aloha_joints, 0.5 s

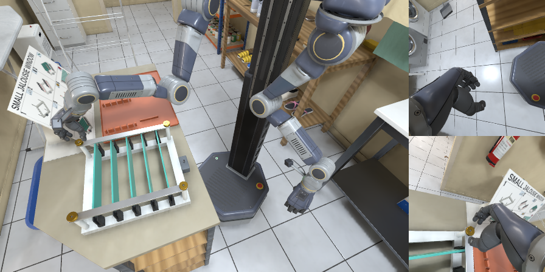R joints -3 40 16 74 -38 -85 44, 591 -352 1001, 0 0 -100, 48 -88 0, 40, tips 15 20 125, 25 75 126, 6 76 126, -10 39 62, -21 39 56. L joints 87 -20 -9 85 10 -64 -82, 151 349 706, -42 0 -91, -91 0 42, 38, tips 15 -20 124, 21 -73 125, 4 -74 125, -12 -74 122, -28 -76 110. Torso joints 702. Base. Camera 678 265 1547, -51 -39 -77, -62 79 1
[1.514, -0.347, -0.160, 1.488, 0.170, -1.109, -1.437, 0.40, 0.015, -0.020, 0.124, 0.021, -0.073, 0.125, 0.004, -0.074, 0.125, -0.012, -0.074, 0.122, -0.028, -0.076, 0.110, -0.057, 0.692, 0.274, 1.285, -0.658, -1.492, 0.769, 0.42, 0.015, 0.020, 0.125, 0.025, 0.075, 0.126, 0.006, 0.076, 0.126, -0.010, 0.039, 0.062, -0.021, 0.039, 0.056, 0.702, 0.000, 0.000, 0.000]

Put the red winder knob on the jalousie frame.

[1.514, -0.346, -0.159, 1.485, 0.171, -1.107, -1.438, 0.40, 0.015, -0.020, 0.124, 0.021, -0.074, 0.126, 0.004, -0.074, 0.125, -0.012, -0.074, 0.122, -0.028, -0.076, 0.110, 0.127, 0.419, 0.359, 1.681, -0.282, -1.434, 0.171, 0.50, 0.015, 0.015, 0.124, 0.024, 0.078, 0.125, 0.006, 0.079, 0.126, -0.010, 0.039, 0.065, -0.022, 0.039, 0.059, 0.703, 0.000, 0.000, 0.000]
